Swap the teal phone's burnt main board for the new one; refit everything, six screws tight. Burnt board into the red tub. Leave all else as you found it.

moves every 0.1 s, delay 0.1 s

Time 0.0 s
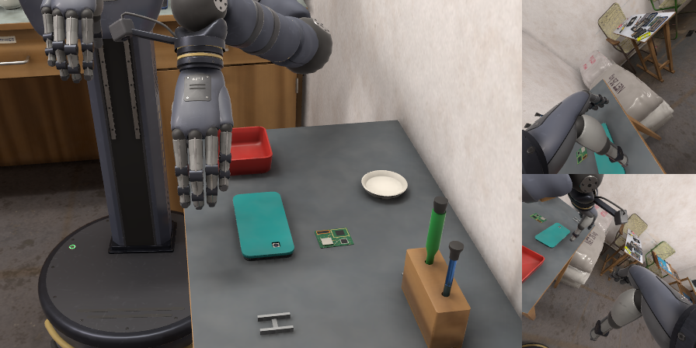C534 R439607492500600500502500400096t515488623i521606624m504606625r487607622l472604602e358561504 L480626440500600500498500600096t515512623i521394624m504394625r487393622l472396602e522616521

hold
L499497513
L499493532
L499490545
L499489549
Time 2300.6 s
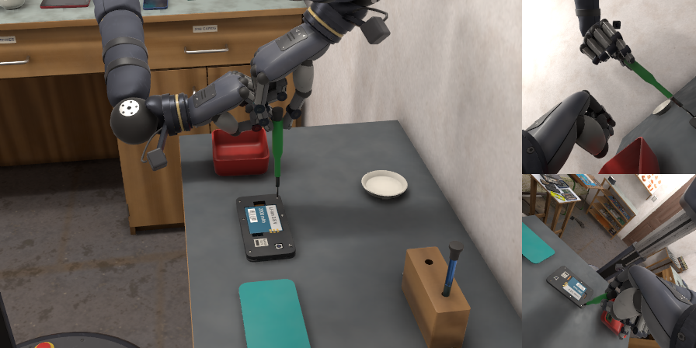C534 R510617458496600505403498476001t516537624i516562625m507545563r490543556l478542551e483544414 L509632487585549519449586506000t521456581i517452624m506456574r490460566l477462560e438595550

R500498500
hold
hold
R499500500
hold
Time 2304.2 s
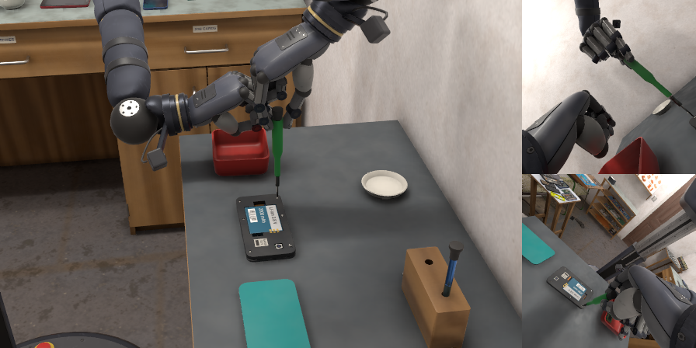C534 R509617458496600505403498476001t516537624i515561625m507545563r490543556l478542551e483543414 L509632487585549519449586506000t521456581i517452624m506456574r490460566l477462560e438594550

hold
R500501500
R500502499
hold
hold
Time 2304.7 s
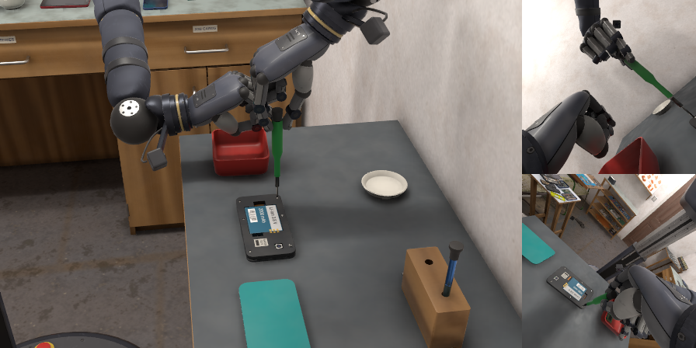C534 R509617458496600505403498476001t516537624i515561625m507545563r490543556l478542551e483543414 L509632487585549519449586506000t521456581i517452624m506456574r490460566l477462560e438594550

hold
R500500500
R500498500
hold
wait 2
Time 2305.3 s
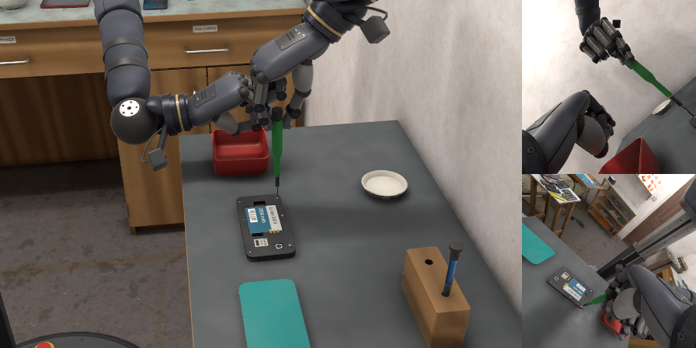C534 R509617458496600505403498476001t516537624i515561625m507545563r490543556l478542551e483543414 L509632487585549519449586506000t521456581i517452624m506456574r490460566l477462560e438594550

R500501500
R500502500
R500502500
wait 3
R500502500
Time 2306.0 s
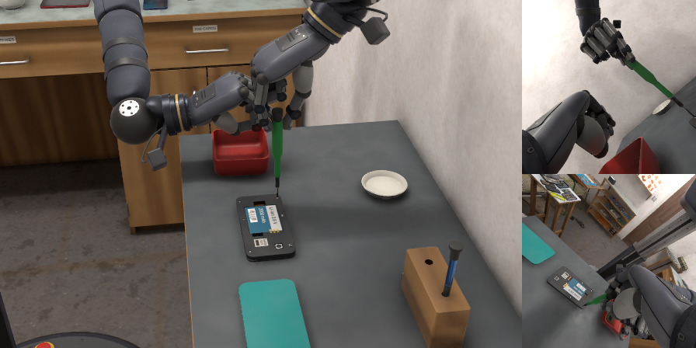C534 R509617458496600505403498476001t516537624i515561625m507545563r490543556l478542551e483544414 L509632487585549519449586506000t521456581i517452624m506456574r490460566l477462560e438594550

hold
R500503500500501500500
R501503500500507500500
R501502500500514500500
R501502500500523500500
R500503499500531500500
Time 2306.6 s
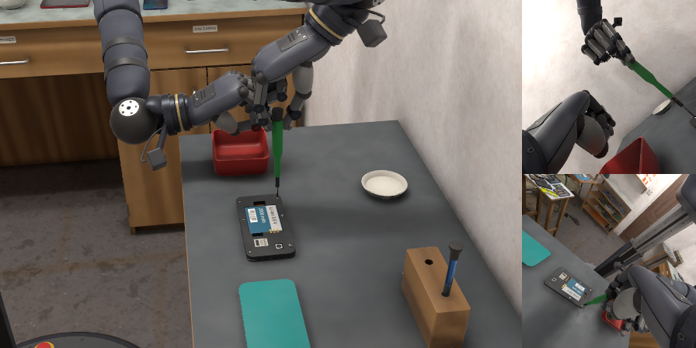C534 R510617458497600506401498490001t515537624i515561625m507545563r490543556l478542551e482545411 L509632487585549519449586506000t521456581i517452624m506456574r490460566l477462560e438594550

R500503498501534500500e495506470
R500502498501534500500i503481493
R500502499500534500500
R500503499500535500500e489504466
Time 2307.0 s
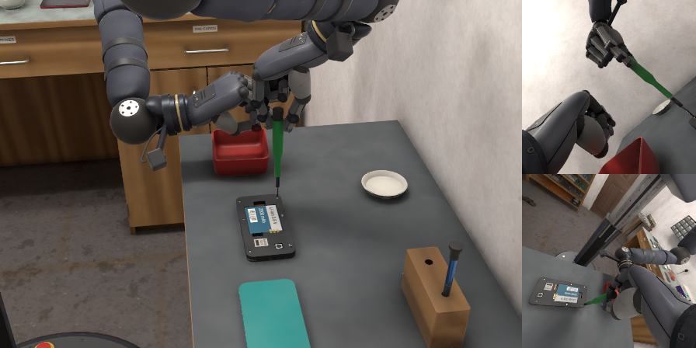C534 R510617458500600506407498537001t515537624i515561625m507545563r490543556l478542551e479547398 L509632487585549519449586506000t521456581i517452624m506456574r490460566l477462560e438594550

R500503499501535500500
R500502498501533500500
R499502499500527500500
R500502499500520500500
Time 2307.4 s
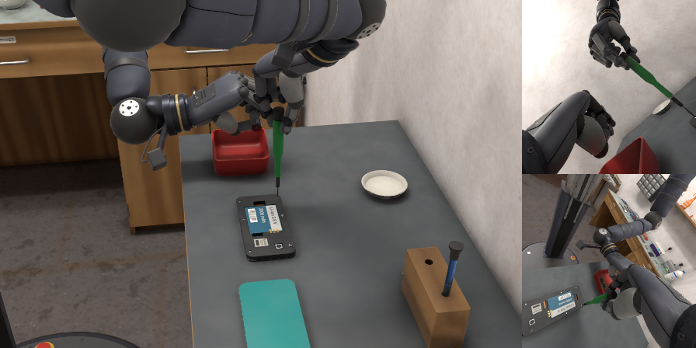C534 R510617458503600506435498576001t515537624i515561625m507545563r490543556l478542551e473548385 L509632487585549519449586506000t521456581i517452624m506456574r490460566l477462560e438594550

R500502500501511500500
hold
R500502500500501500500
hold
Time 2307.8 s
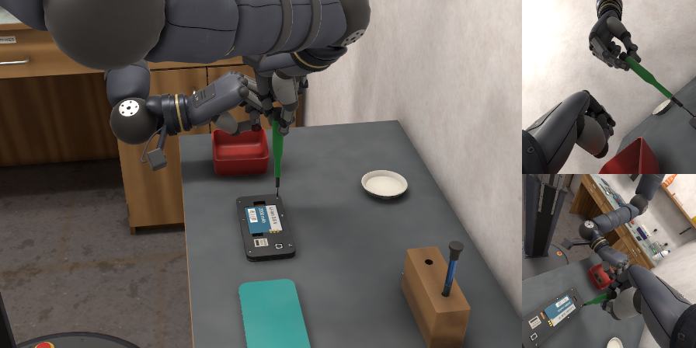C534 R509617458504600506446497584001t515537624i515561625m507545563r490543556l478542551e472549382 L509632487585549519449586506000t521456581i517452624m506456574r490460566l477462560e438594550

hold
R501502499500507500500
R501502499500515500500e495497488
R500503499500524500500
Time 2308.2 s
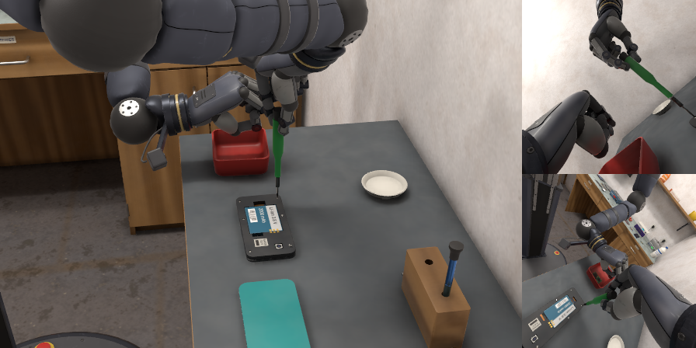C534 R510617458504600506453497588001t515537624i515561625m507545563r490543556l478542551e471549381 L509632487585549519449586506000t521456581i517452624m506456574r490460566l477462560e438594550

R499503499499530500500
R498503499499533500500
R499503498500534500500
R499503499500535500500
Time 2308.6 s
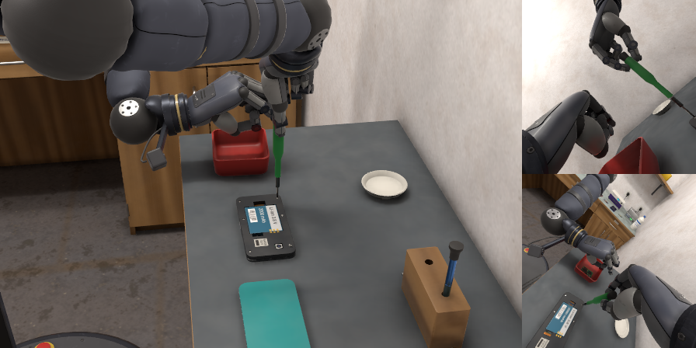C534 R509617457506600502500498600001t515537624i515561625m507545563r490543556l478542551e466546371 L509632487585549519449586506000t521456581i517452624m506456574r490460566l477462560e438594550

R498503500500534500500e488504488
R498503501500534500500e481523492
R499503500500533500500
R500503499500528499500
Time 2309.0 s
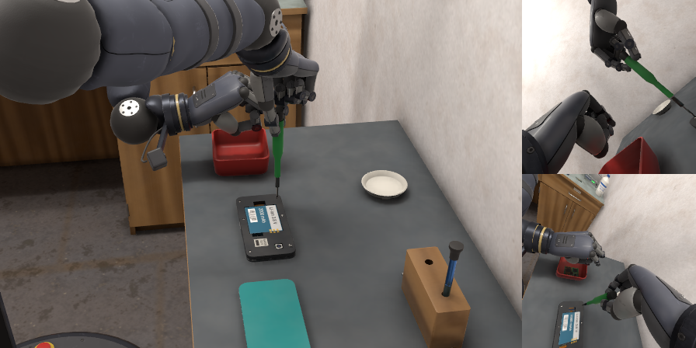C534 R509617457506600499542498591001t515537624i515561625m507545563r490543556l478542551e461549368 L509632487585549519449586506000t521456581i517452624m506456574r490460566l477462560e438594550

R501503499500520499500
R501503500500511500500
hold
hold
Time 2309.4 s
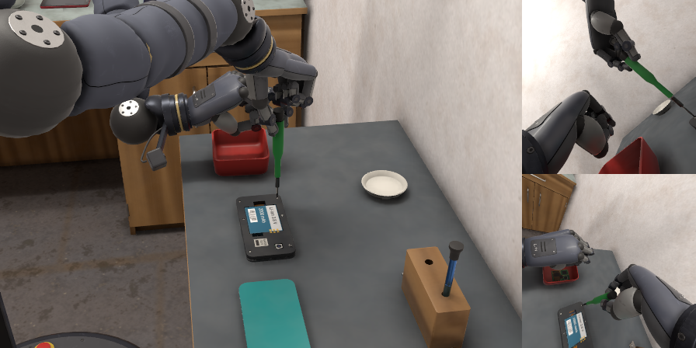C534 R509617457507600498563497578001t515537624i515561625m507545563r490543556l478542551e457556368 L509632487585549519449586506000t521456581i517452624m506456574r490460566l477462560e438594550

R500502499
R500502499500502500500
R500503499500507500500
R499503500499514500500
R499503501499523500500
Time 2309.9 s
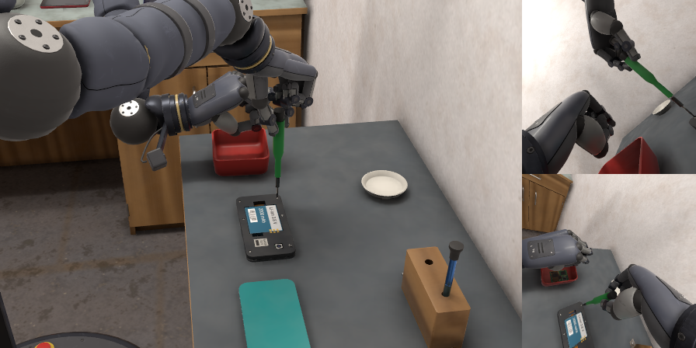C534 R509617457507600498566497575001t515537624i515561625m507545563r490543556l478542551e456557368 L509632487585549519449586506000t521456581i517452624m506456574r490460566l477462560e438594550

R499503501500531500500
R500502500500534500500
R500502500500535500500
R500503501500535500500e500522528
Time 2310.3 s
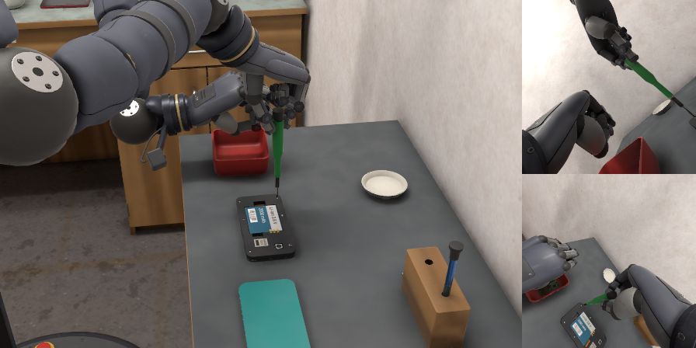C534 R508617457505600496590497543001t515537624i515561625m507545563r490543556l478542551e453566374 L509632487585549519449586506000t521456581i517452624m506456574r490460566l477462560e438594550

R500502501499534500500
R500502501499534501500
R500503501500533501500
R500502501499528500500
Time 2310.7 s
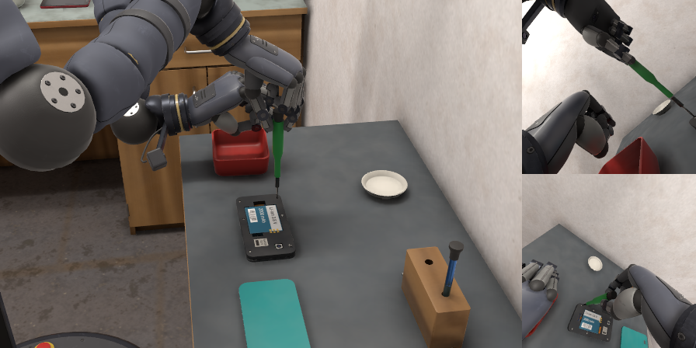C534 R508617458502600494599498488001t515537624i515561625m507545563r490543556l478542551e454577389 L509632487585549519449586506000t521456581i517452624m506456574r490460566l477462560e438594550

R499502500499520500500
R500502500499511500500
R500502499
hold
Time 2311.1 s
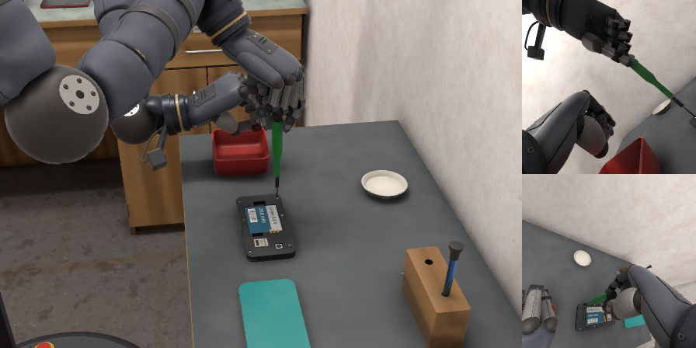C534 R508617458500600493593497465001t515537624i515561625m507545563r490543556l478542551e454579396 L509632487585549519449586506000t521456581i517452624m506456574r490460566l477462560e438594550

hold
R500501499
R500499500
R500497500e504497499
R501496500500498500500
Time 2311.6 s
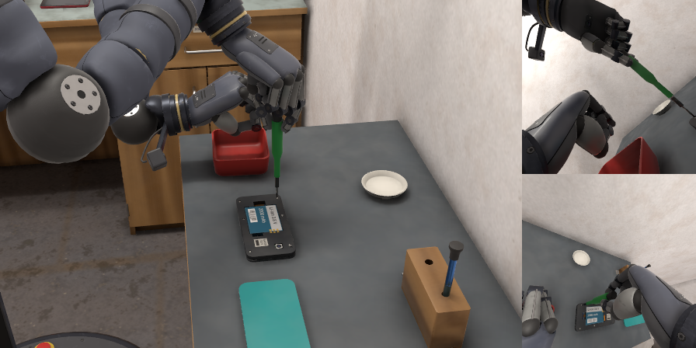C534 R508617458500600493593497464001t515537624i515561625m507545563r490543556l478542551e454579396 L509632487585549519449586506000t521456581i517452624m506456574r490460566l477462560e438594550

R500497499501489499500
R499499499501476499500
R499500498500461499500
R500500498500450500500e498471451
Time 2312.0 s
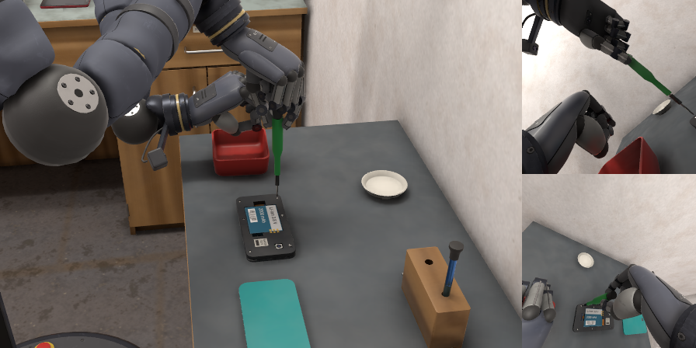C534 R508616458502600494598497481001t516537624i515561625m507545563r490543556l478542551e454577390 L509632487585549519449586506000t521456581i517452624m506456574r490460566l477462560e438594550

R500500498501445500500
R501499499501444501500
R501499499501450500500
R501498500502456500500e516459482
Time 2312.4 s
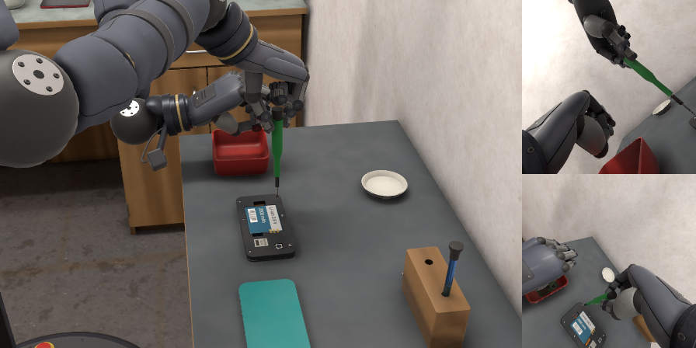C534 R508617457505600496583498555001t516537624i515561625m507545563r490543556l478542551e454563371 L509632487585549519449586506000t521456581i517452624m506456574r490460566l477462560e438594550

R501499500501460501500
R503499499501463500500t501518494
R503499499501466500500
R503499499501467500500
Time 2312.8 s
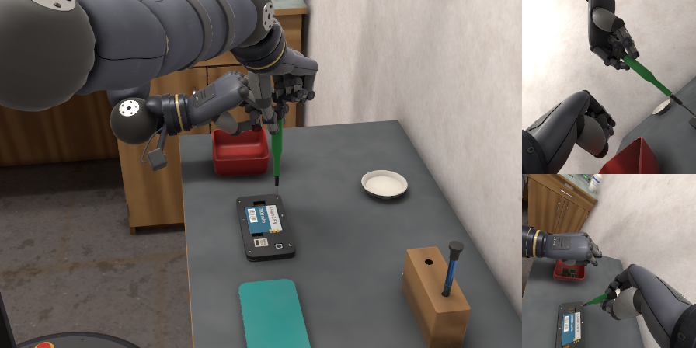C534 R509617457506600501537497593001t515537624i515561625m507545563r490543556l478542551e461548367 L509632487585549519449586506000t521456581i517452624m506456574r490460566l477462560e438595550

R502500500500464500500e514496515
R501499501500460500500
R501499502500457501500
R501500502501451501500e521504538
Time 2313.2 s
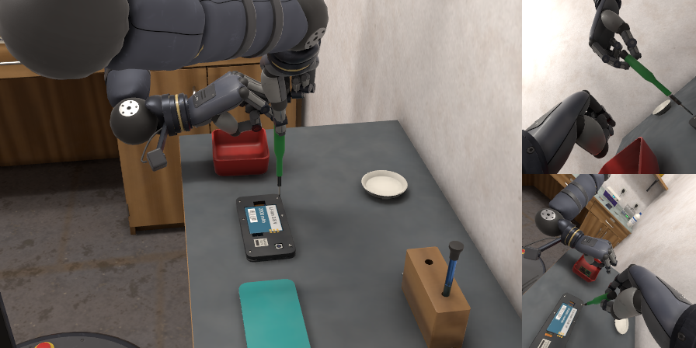C534 R510616457505600504478497597001t515537624i515561625m507545563r490543556l478542551e469547376 L509632487585549519449586506000t521456581i517452624m506456574r490460566l477462560e438595550

R501500502501446500500
R501499502500444500500
R500499502499443500500e523493558
R500500502499443499500
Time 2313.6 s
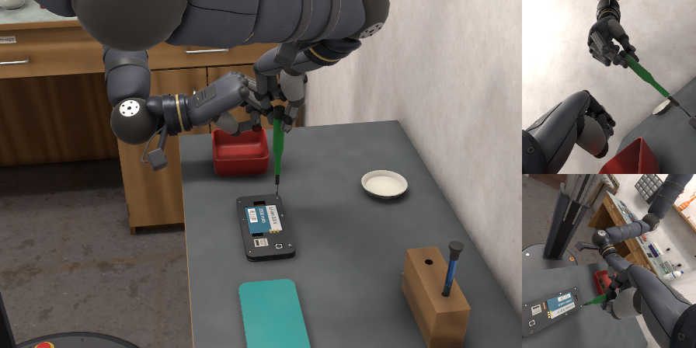C534 R510616458500600507421496561001t515537624i515561625m507545563r490543556l478542551e477547391 L509632487585549519449586506000t521456581i517452624m506456574r490460566l477462560e438594550

R501500502499446499500
R500500501499456500500
R500500500499469500500e504492527
R501501499499484499500
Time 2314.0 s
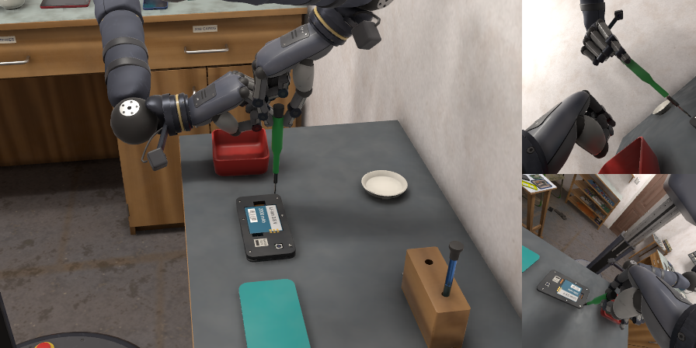C534 R510616459495600506401496490001t515537624i515561625m507545563r490543556l478542551e483544412 L509632487585549519449586506000t521456581i517452624m506456574r490460566l477462560e438595550

R501501499
R500502499
hold
hold
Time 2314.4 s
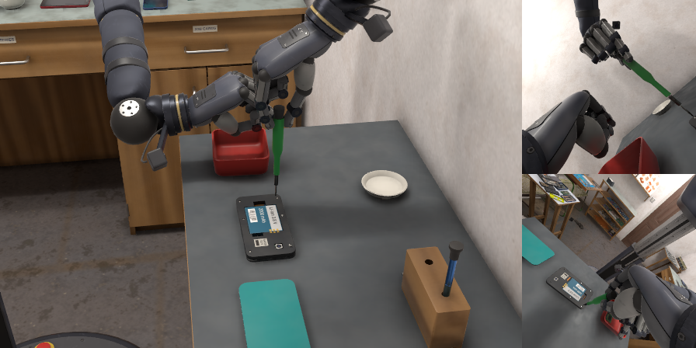C534 R510617458495600505403496476001t515537624i515561625m507545563r490543556l478542551e483543416 L509632487585549519449586506000t521456581i517452624m506456574r490460566l477462560e438594550

hold
R499499500500499499500
R499499500500499498500
R499500500500500498500
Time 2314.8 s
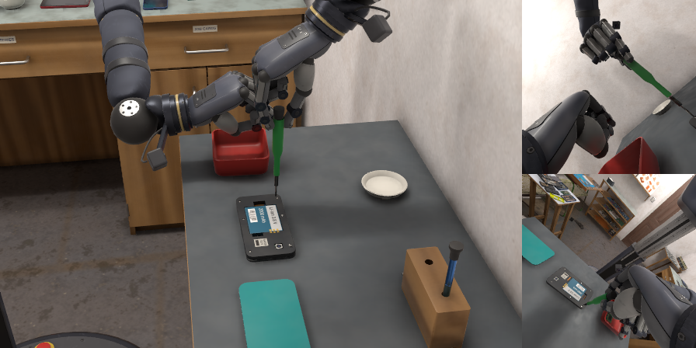C534 R510617458496600504403497475001t515537624i515561625m507545563r490543556l478542551e483543415 L509632487585549519449586506000t521456581i517452624m506456574r490460566l477462560e438594550

hold
hold
hold
R501500500
R501501500
